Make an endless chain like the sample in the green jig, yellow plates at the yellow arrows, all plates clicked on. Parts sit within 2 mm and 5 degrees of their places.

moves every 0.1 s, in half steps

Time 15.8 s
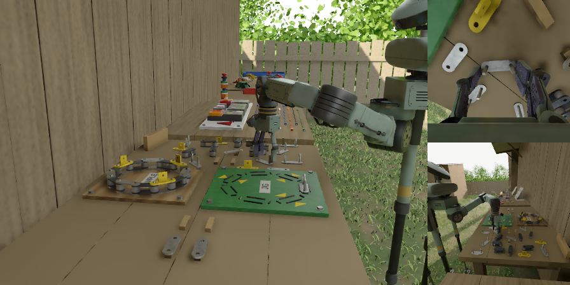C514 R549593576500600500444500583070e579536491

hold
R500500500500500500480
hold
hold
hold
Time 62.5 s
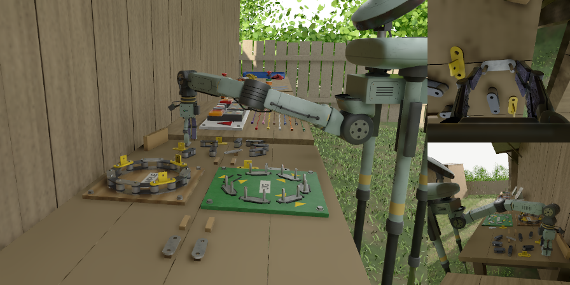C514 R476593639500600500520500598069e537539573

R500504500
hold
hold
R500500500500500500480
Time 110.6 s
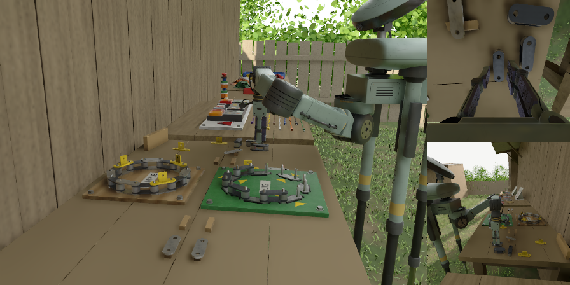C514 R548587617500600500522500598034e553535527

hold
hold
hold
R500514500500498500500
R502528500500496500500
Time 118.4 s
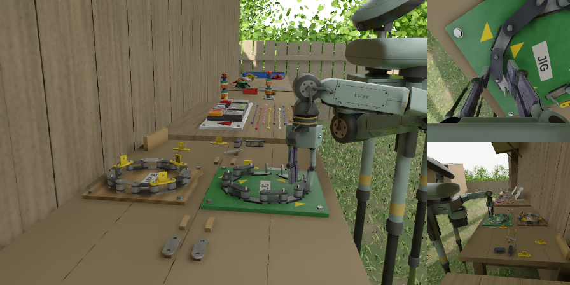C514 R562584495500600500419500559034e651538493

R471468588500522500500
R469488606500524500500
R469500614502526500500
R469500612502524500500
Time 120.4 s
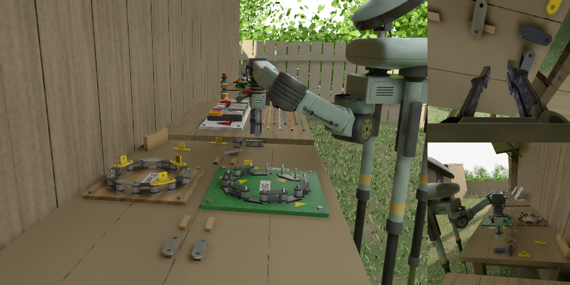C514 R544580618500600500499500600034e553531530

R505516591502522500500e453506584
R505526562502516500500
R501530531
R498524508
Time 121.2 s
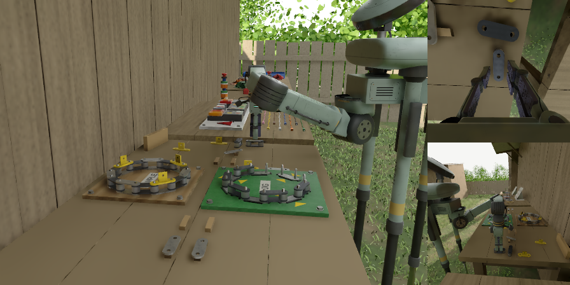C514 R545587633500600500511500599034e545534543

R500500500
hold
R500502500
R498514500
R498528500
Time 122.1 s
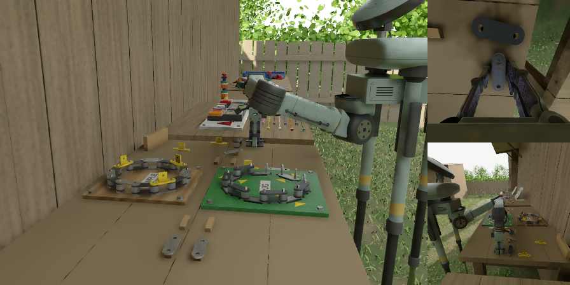C514 R544595633500600500511500599034e544537543

hold
hold
R500500500500500502481
hold
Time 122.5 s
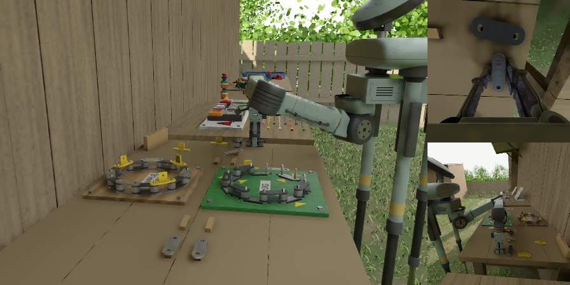C514 R544595633500600500511500599029e544537543

hold
hold
hold
hold
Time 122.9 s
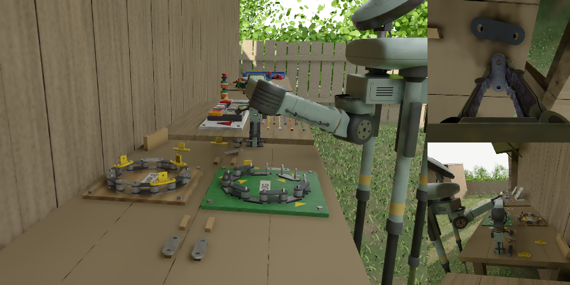C514 R544595633500600500511500599024e544537543

hold
hold
hold
hold
R500480500500502500500
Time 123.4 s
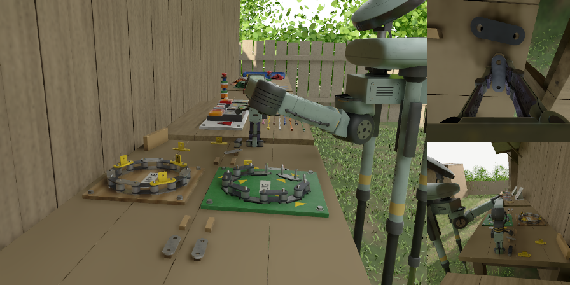C514 R544595633500600500511500599024e544537543

R500456498500504500500
R497430485500512500500
R495418466500522500500e516488475
R489428436500526498500
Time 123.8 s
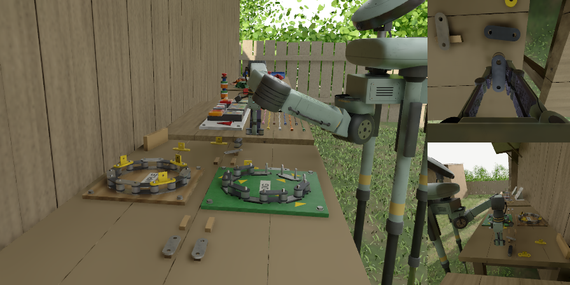C514 R544580628499600501523499597024e546533540

R487448409498528498500
R489470393498530500500
R493488390498530500500e553522409
R496498387498528500500e572508405
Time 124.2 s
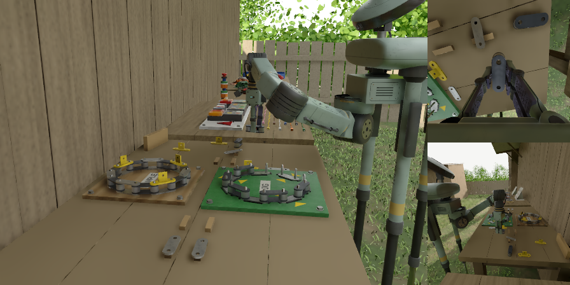C514 R541574605500600500543500590024e555538522

R499500381498528500500e588500405
R507500385500530500500e599496411
R511500386500530500500e604504418
R514500388498528500500e611494432
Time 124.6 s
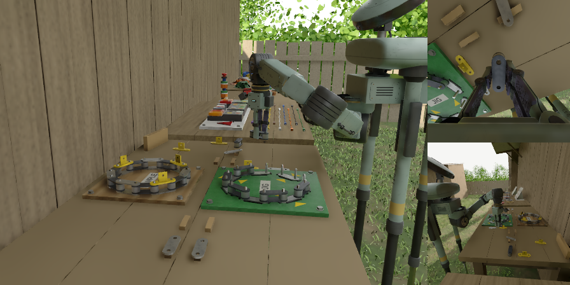C514 R543574580499600501562500579024e576538502

R518502389498528500500e619490442
R522500390498528500500e621496451
R526500389498530500500e627494462
R533498388498530500500e627498471
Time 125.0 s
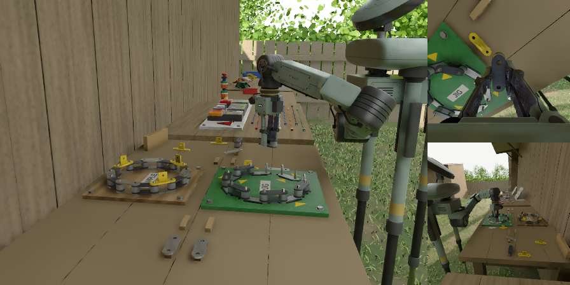C514 R548575555499600500578500563024e604537491

R536498391498528500500e625498482
R539500396498528498500e622494494
R543500395498530498500e620498502
R547498396500530500500e613506508
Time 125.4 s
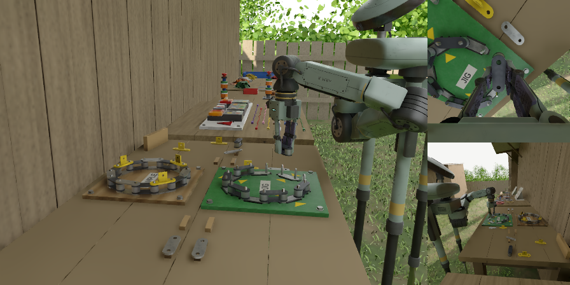C514 R558575532500600500589500545024e631538489

R548502402500528500500e605500517
R542510419498524500500e591486526
R533516442498520500500e565494520
R519520471e531508507
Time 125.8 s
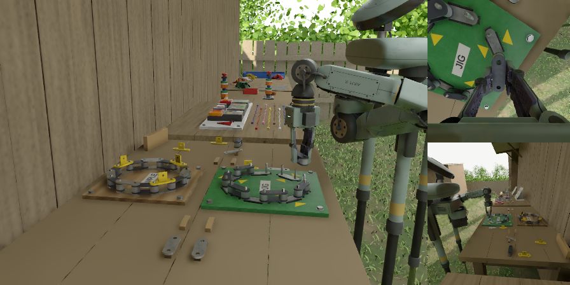C514 R566577517500600500595500530024e650538493

R504520491e508510500
R498516500e500506498
R500510502500502500500
hold
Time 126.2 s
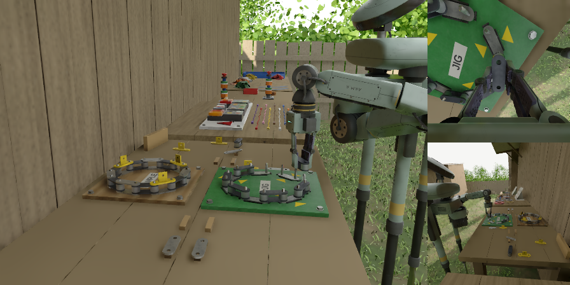C514 R566581517500600500596500529024e651540493

R500500500
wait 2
R500504500
R500510500500498500500
R500514500
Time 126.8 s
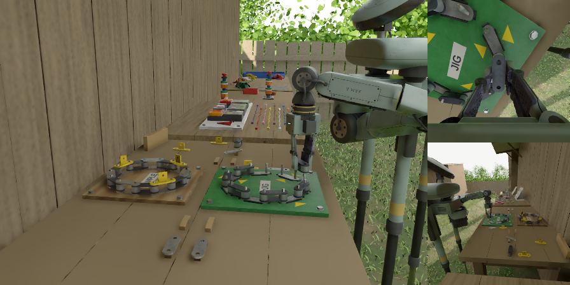C514 R566582516500600500596500529024e651540493

R500514500
R500514500
R500514500
R500520500
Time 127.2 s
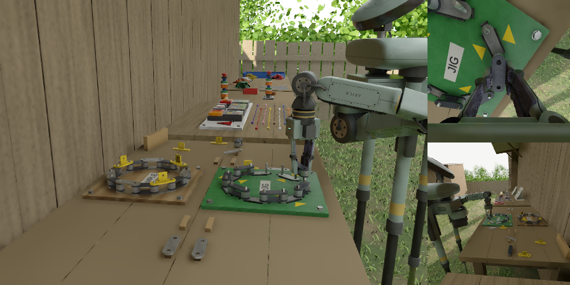C514 R566586516500600500596500530024e652542493

R500524500
R500524500
R500520500
R500514500
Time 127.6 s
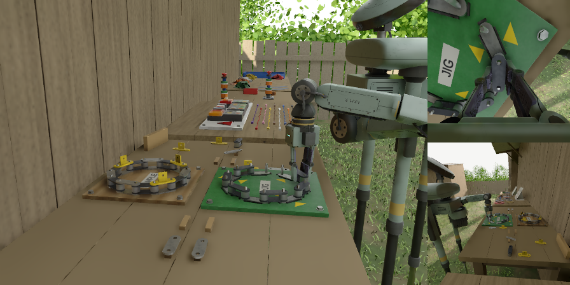C514 R566591516500600500596500530024e652545492

R500508500
R500504500
hold
hold
R500500500
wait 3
R500500500500500500510
hold
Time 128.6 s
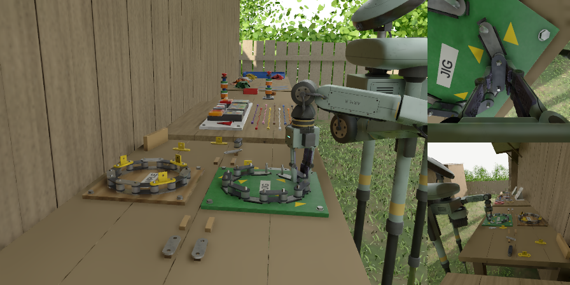C514 R566591516500600500596500530024e652545492

hold
hold
hold
hold
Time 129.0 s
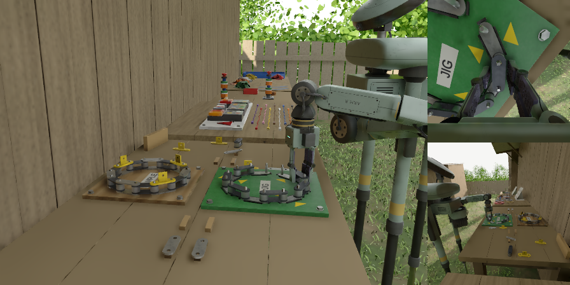C514 R566591516500600500596500530034e652545492

R500482500
R499462504
R489448524500506500500
R475446548500510500500
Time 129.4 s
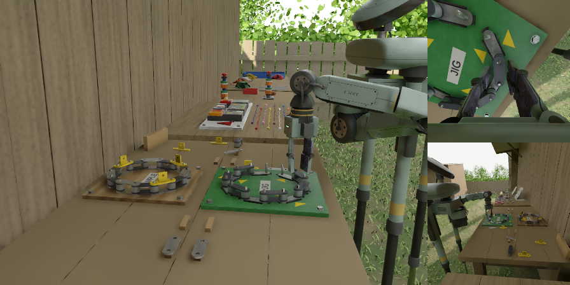C514 R565583520500600500596500527034e650541492

R461464575500514500500
R453486594500514500500
R451498604500514500500e403456501
R452500606500516500500e396462506
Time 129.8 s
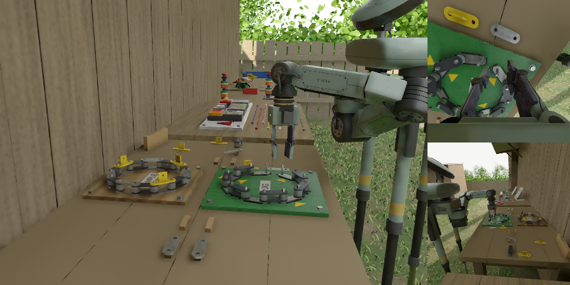C514 R554579540500600499599500516034e632532492

R455500605500516500500e383492501
R457502605502514500500e376502506
R456502607502514500500e368510514
R460500606502516500500e375502528
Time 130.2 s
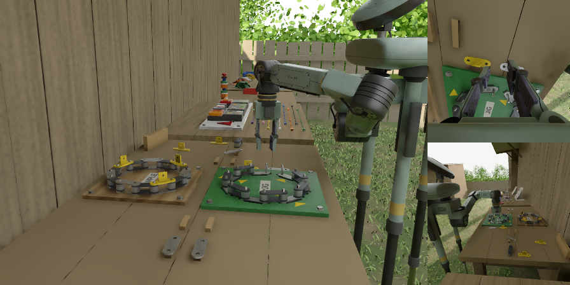C514 R545579563500600499600500505034e605530494

R462500608502516500500e375504540
R464500609502514502500e379506549
R466502609502516502500e388498562
R468500608502516500500e393504569
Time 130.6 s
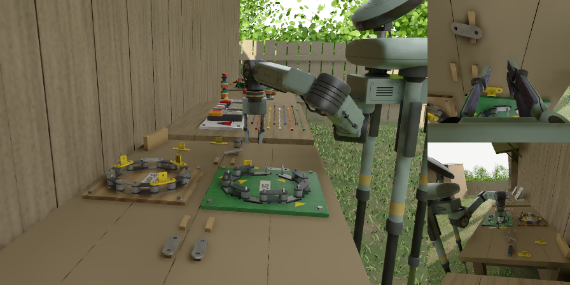C514 R537579587500600500600500493034e579530504

R470500610502514500500e393514577
R472502609502514500500e408506582
R474500609502516502500
R476500611502516502500
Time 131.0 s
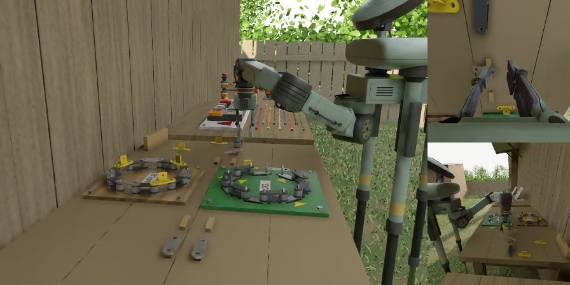C514 R531579611500600500598500482034e558531523

R478502612500514500500
R480504610500514500500e435520600
R486516585502512502500e446538576
R492528558502510502500
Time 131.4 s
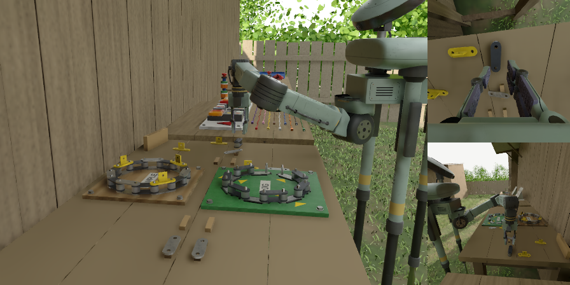C514 R528582632501600499596499472034e545534543

R496528530
R498524508
R498516498502500500500
R498510498
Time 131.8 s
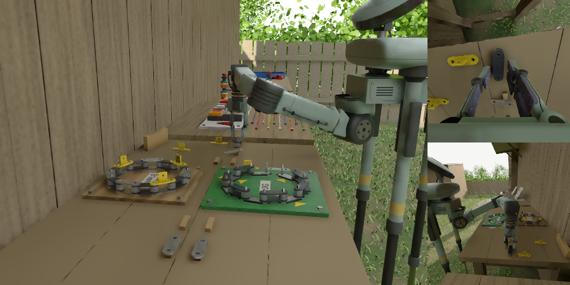C514 R527586635500600500596500471034e542536546

hold
R500502500
hold
hold
R500514500
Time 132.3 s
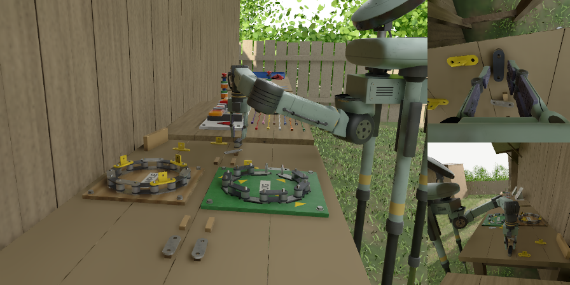C514 R527587635500600500596500471034e542536546

R500530500
R500536502
R500532502
R500522500
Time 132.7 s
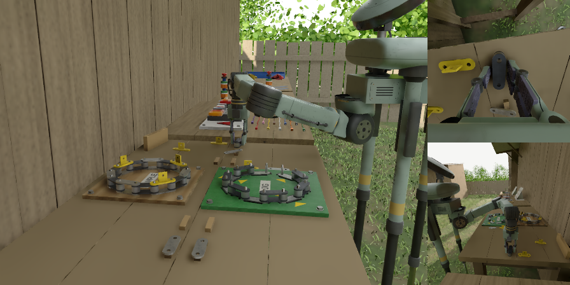C514 R527594635500600500596500471034e541540546

R500510500
R500504500
hold
hold
R500500500500500500481
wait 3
